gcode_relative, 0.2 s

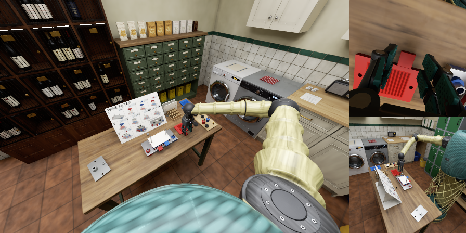R 645 -354 65, 1 0 -100, -19 98 0, 47. Base. Camera 126 -33 817, 66 -27 -70, -38 -92 0

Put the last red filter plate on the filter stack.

G91 G1 X0.5 Y0.3 Z-5.9
